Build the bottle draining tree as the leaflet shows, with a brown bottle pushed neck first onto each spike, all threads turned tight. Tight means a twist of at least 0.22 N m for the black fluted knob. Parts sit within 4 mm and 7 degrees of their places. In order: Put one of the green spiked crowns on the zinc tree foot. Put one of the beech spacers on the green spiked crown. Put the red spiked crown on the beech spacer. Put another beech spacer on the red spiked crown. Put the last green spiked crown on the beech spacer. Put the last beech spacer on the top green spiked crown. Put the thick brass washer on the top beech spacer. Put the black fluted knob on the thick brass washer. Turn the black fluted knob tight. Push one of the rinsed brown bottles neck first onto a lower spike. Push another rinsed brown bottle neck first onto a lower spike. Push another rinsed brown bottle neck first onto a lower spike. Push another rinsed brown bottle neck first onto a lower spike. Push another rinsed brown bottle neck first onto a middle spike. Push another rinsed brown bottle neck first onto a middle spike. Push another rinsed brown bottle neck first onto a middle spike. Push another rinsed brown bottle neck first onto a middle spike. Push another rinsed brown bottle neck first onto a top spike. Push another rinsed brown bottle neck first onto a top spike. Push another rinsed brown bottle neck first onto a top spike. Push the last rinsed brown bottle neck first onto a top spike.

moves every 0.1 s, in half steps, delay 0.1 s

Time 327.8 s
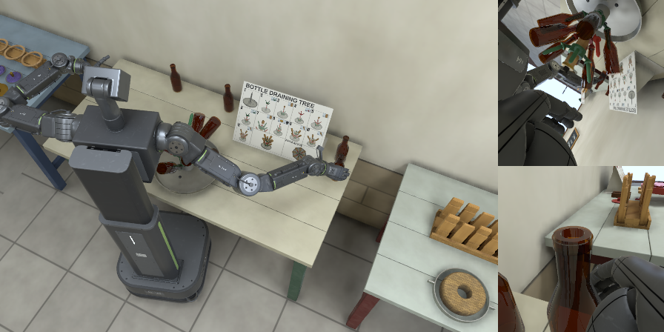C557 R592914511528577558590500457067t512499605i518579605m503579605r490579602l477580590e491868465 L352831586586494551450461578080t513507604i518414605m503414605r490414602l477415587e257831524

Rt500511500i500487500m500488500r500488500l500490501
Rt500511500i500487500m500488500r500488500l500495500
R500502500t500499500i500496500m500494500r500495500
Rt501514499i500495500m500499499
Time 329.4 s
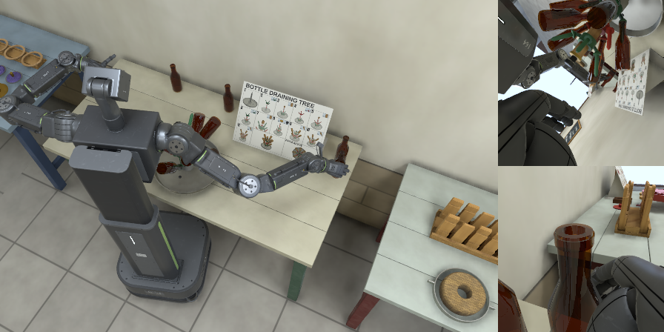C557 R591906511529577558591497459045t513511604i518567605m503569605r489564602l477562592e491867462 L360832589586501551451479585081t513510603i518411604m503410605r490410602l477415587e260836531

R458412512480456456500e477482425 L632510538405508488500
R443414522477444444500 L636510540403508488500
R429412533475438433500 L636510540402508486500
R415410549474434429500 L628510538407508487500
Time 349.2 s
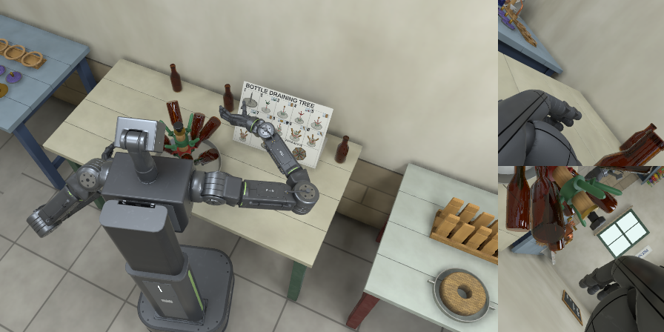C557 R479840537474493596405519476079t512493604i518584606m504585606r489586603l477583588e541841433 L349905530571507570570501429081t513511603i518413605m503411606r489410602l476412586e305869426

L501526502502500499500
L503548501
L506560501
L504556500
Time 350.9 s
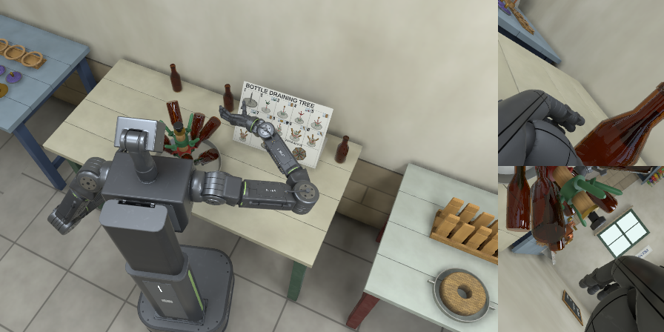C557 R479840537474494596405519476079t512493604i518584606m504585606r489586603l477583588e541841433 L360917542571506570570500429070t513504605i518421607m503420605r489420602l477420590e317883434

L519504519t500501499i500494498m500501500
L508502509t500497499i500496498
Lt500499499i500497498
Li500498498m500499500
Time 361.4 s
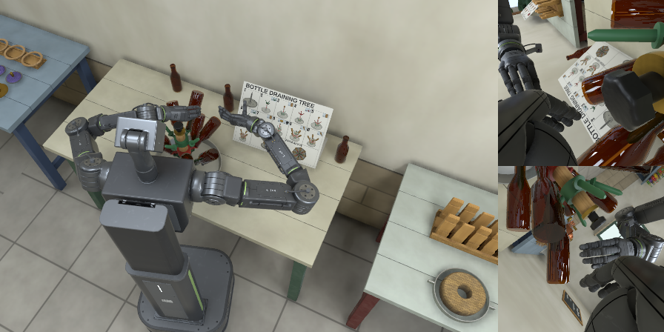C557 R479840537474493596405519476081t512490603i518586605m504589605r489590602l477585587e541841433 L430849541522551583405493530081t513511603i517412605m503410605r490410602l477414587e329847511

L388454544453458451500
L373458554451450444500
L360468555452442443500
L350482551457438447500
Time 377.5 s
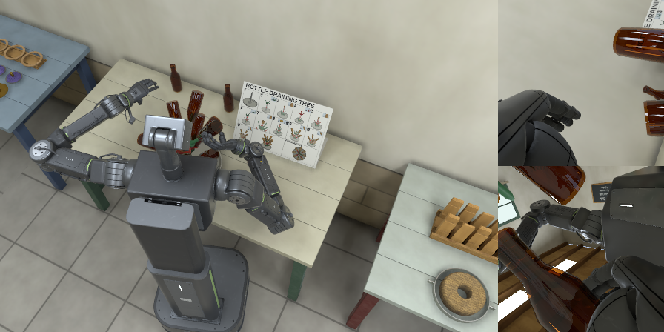C557 R456840507444436553435494424042t512510605i518564605m504564605r489566602l477564592e523890436 L390844558511579561428549450081t513511603i517411604m503410605r490410602l476412586e311832474

R491512501
R491512501
R492514503
R492514503
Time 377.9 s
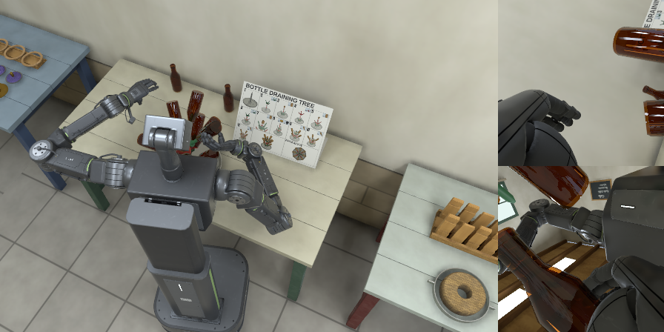C557 R455842508445436553436492424042t512510605i518564605m504564605r489566602l477564592e522891436 L390844558511579561428549450081t513511603i517411604m503410605r490410602l476412586e311832474

R492514503
R494512501
R494512501
R495512503
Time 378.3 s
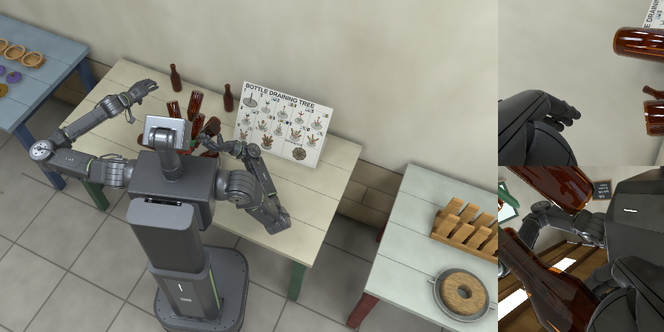C557 R454844508445436553436492424042t512510605i518564605m504564605r489566602l477564592e521891436 L390844558511579561428549450081t513511603i517411604m503410605r490410602l476412586e311832474

hold
hold
R499502498
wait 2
R489520505
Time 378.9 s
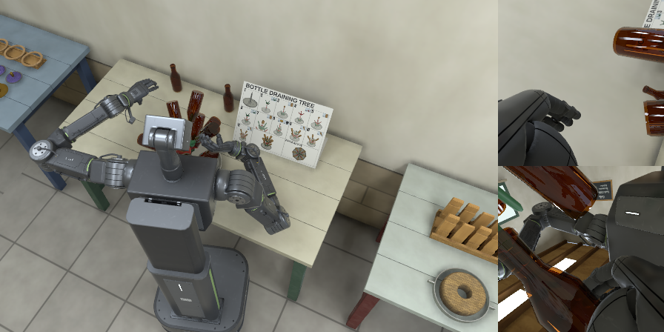C557 R453845509445436553436492424042t512510605i518564605m504564605r489566602l477564592e520892437 L390844558511579561428549450081t513511603i517411604m503410605r490410602l476412586e311832474

R477538512
R467556518
R463562521t501537489r500495499l500498500
R467554516
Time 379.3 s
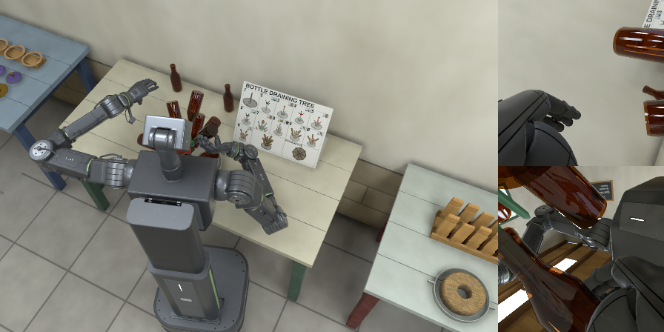C557 R450850511445436553436492424042t512510605i518564605m504564605r489566602l477564592e517893437 L390844558511579561428549450081t513511603i517411604m503410605r490410602l476412586e311832474

R474540511
R485524507
hold
R497506499
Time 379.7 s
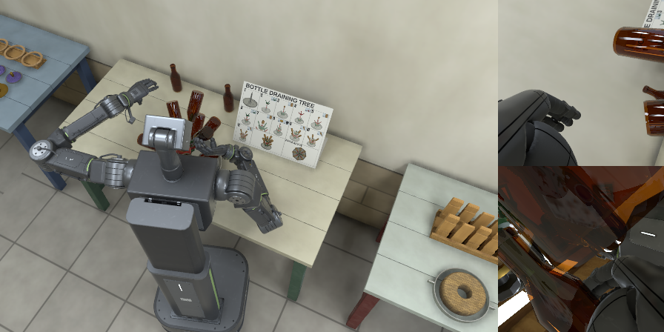C557 R445857513445436553436492424042t512510605i518564605m504564605r489566602l477564592e513894439 L390844558511579561428549450081t513511603i517411604m503410605r490410602l476412586e311832474

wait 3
R501504497t500520497i500491499m500493499r500498500l500499500
Rt501500500i500499500m500499500r500499500l501500500
R501506497t500499500i500501500m500501500r500501500l500501500
R502504499t500499500i500502500m500502500r500502500l500502500
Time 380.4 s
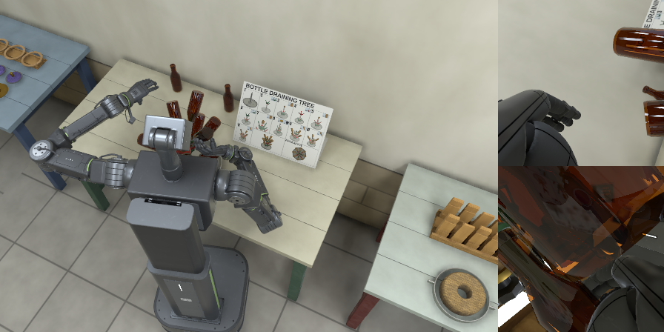C557 R445858513445436553436492424044t512509605i517565605m504565606r489567602l477564592e513894439 L390844558511579561428549450081t513511603i517411604m503410605r490410602l476412586e311832474

R503504498t500499500i500502500m500503500r500503500l500503500
R504506495t500498500i500503500m500503500r500504500l500503500
R512514485t501495500i500508500m500508500r500508500l500510500
R521526477t501491500i500513500m500512500r500513500l500513498
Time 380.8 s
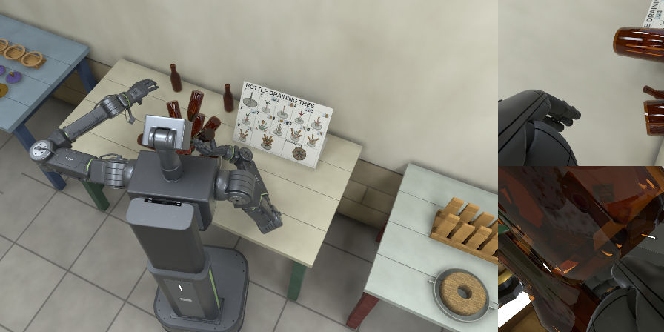C557 R446859513445436553436492424049t512506604i517567605m504567606r489569602l477567592e513894439 L390844558511579561428549450081t513511603i517411604m503410605r490410602l476412586e311832474

R538540467t501488500i500517500m500516500r500516500l500514496
R551550461497502502500t500487499i500516499m500516500r501515500l501510496e537486453
R562548471493504507500m500511499l500507496e539484452
R570538487484508512500l500505497
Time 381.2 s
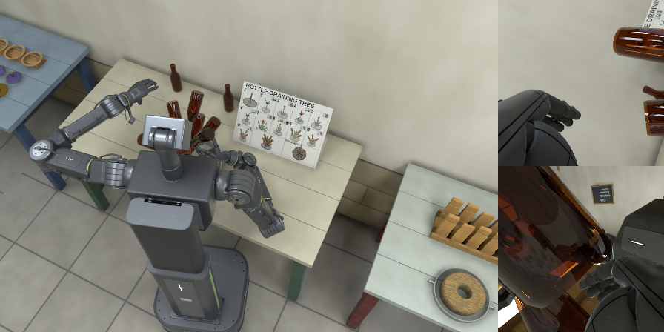C557 R451864509445436554436491424078t513494604i518585605m504584606r489586603l477583589e516894433 L390844558511579561428549450081t513511603i517411604m503410605r490410602l476412586e311832474

R585524511472514520500
R599514530460522527500l499504498
R617508544450528534500
R632506549443530538500
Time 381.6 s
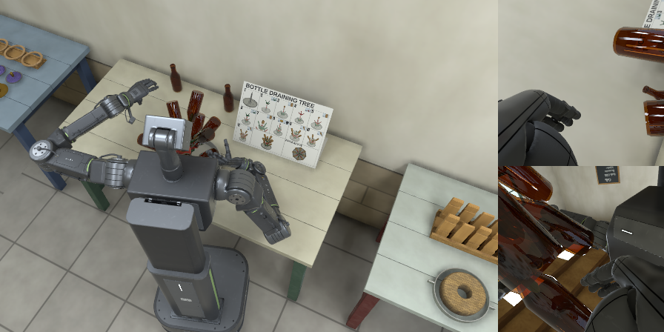C557 R464869509455440566432476431081t512490603i517588605m504589605r490591603l477585587e520891426 L390844558511579561428549450081t513511603i517411604m503410605r490410602l476412586e311832474

R643502547439532543500
R646498541437534546500
R651492530436536549500
R652488520438536551500
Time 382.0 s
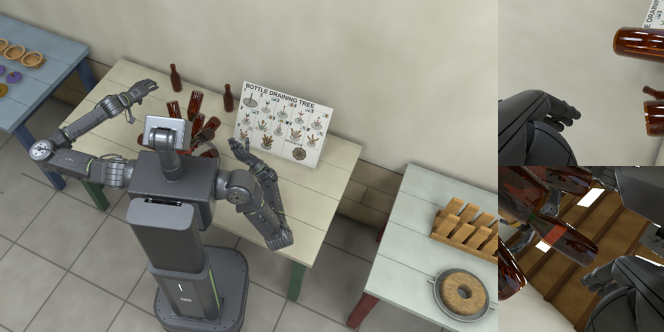C557 R487869518479458589432442456081t512490603i517588605m504589605r490590603l476588586e522889417 L390844558511579561428549450081t513511603i517411604m503410605r490410602l476412586e311832474

R655482509439538553500
R655476499440538554500
R655472491440538554500
R654468482440538554500
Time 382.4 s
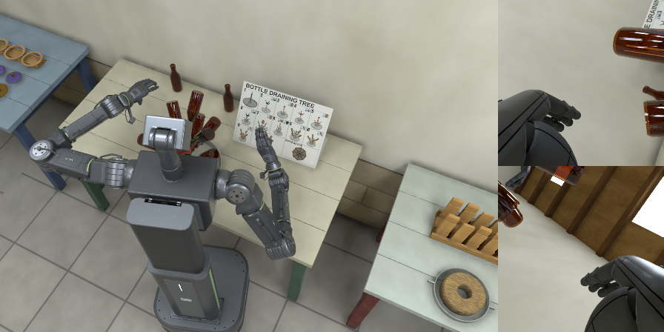C557 R513867521506490599447415495081t512490603i517588605m504589605r490590603l476588586e523884406 L390844558511579561428549450081t513511603i517411604m503410605r490410602l476412586e311832474

R651464474440538554500
R650458468441540553500
R647454460442540551500
R646452454442540551500
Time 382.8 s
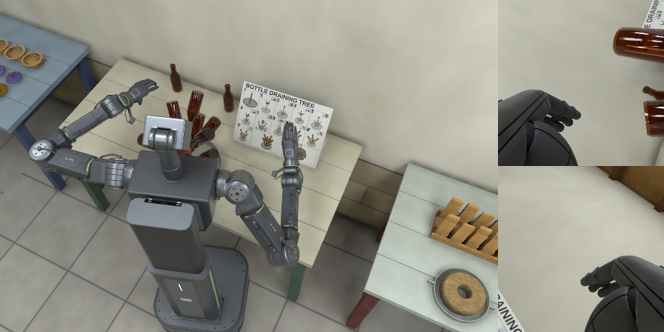C557 R539863518523529593477409534081t512490603i517588605m504589605r490590603l476588586e525878397 L390844558511578561428549450081t513511603i517411604m503410605r490410602l476412586e311832474

R643448446443540548500
R638446442443540545500
R625448443447538540500
R607454449456534535500
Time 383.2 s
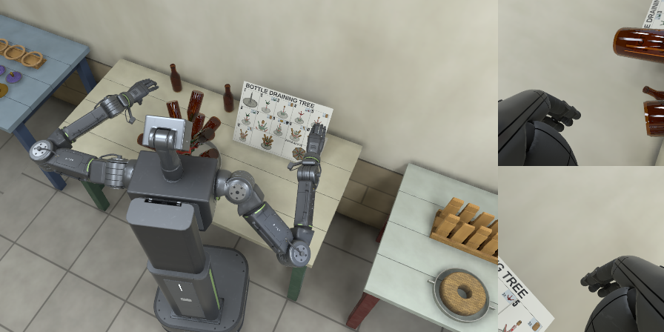C557 R563856510527564572511424564081t512489603i517588605m504589605r490590603l476588586e535867393 L390844558511578561428549450081t513511603i517411604m503410605r490410602l476412586e311832474

R580464462467526526500
R556474472477518519500
R533484484
R515492490493506504500
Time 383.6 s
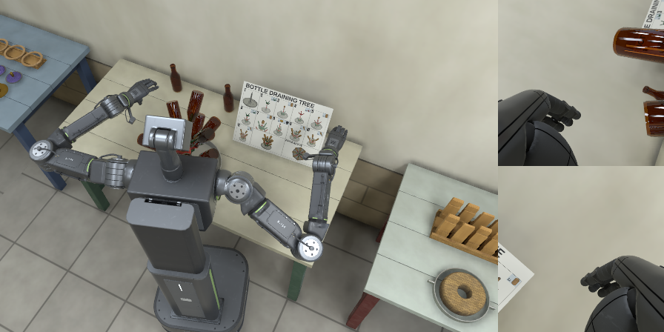C557 R577850502524582552533442575081t512490603i517588605m504589605r490590603l476588586e544856394 L390844558511579561428549450081t513511603i517411604m503410605r490410602l476412586e311832474

hold
hold
hold
hold
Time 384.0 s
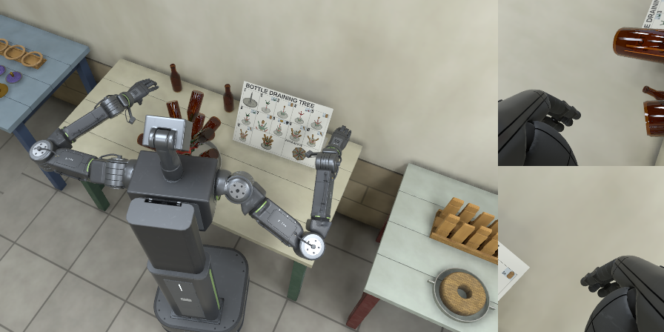C557 R579849501524584549536445575081t512490603i517588605m504589605r490590603l476588586e545855395 L390844558511579561428549450081t513511603i517411604m503410605r490410602l476412586e311832474

B502504498
B506513494
B511524489
B516534485
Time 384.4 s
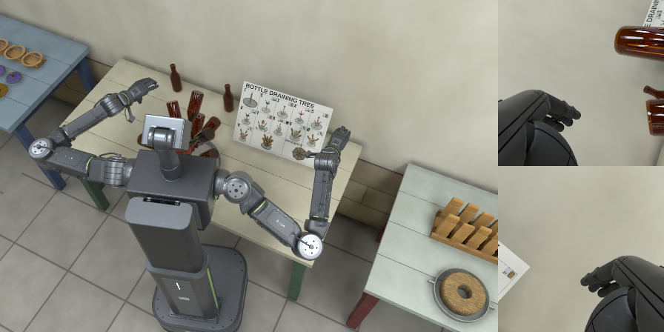C557 R578849501524584549537445575081t512490603i517588605m504589605r490590603l476588586e543855395 L389844560512578561427549451081t513511603i517411604m503410605r490410602l476412586e309832476

B520543481
B524550478
R498502501 B526555475
B528558473
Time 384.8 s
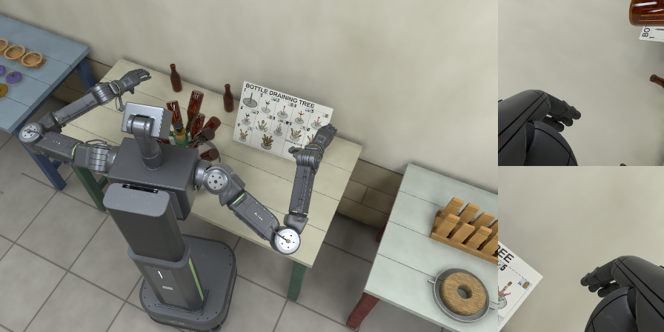C557 R564849504528584547542445573081t512490603i517588605m504589605r490590603l476588586e525855400 L379844575515578560425549456081t513511603i517411604m503410605r490410602l476412586e296832494

B528559473
B528558474
B527555475
B524550477
